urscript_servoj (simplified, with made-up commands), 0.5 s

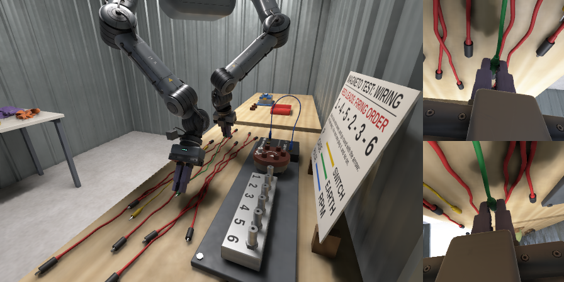R joints 43 23 -99 59 -22 -59 -30, 507 -265 53, 47 -44 -77, 70 71 2, 11. L joints 48 -2 -119 70 -71 -19 122, 186 53 60, -27 27 -92, -75 -66 3, 10. Torso joints 743. Base. Camera 982 -361 396, -85 36 -39, 39 92 -2
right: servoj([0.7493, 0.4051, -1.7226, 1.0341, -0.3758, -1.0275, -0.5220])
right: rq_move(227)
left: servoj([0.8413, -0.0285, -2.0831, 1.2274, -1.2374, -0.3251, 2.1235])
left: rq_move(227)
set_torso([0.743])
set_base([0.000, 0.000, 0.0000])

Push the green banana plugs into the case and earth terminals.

right: servoj([0.6556, 0.4780, -1.3821, 1.2649, -0.7191, -1.0554, -0.3406])
right: rq_move(254)
left: servoj([0.9582, 0.4480, -2.0744, 1.8949, -0.9443, -0.5490, 2.0618])
left: rq_move(255)
set_base([0.000, 0.000, -0.0001])
